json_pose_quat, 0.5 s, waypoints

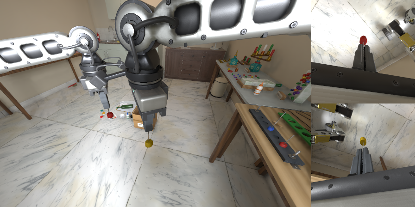R 308 107 1034, 0 0 -100, 79 61 0, 2. L 380 300 1009, 1 0 -100, -80 -60 0, 1. Base. Camera 124 27 1246, 78 25 -58, 30 -95 0
{"right": {"position": [0.308, 0.107, 1.034], "rotation": [0.000, 0.443, 0.897, -0.001], "gripper": 0.002}, "left": {"position": [0.380, 0.300, 1.009], "rotation": [0.000, -0.895, 0.445, -0.003], "gripper": 0.001}, "base": [0.000, 0.000, 0.000]}

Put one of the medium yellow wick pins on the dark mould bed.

{"right": {"position": [0.308, 0.106, 1.034], "rotation": [0.000, 0.446, 0.895, -0.001], "gripper": 0.000}, "left": {"rotation": [0.001, -0.895, 0.445, -0.003], "gripper": 0.000}, "base": [0.019, 0.000, -0.016]}
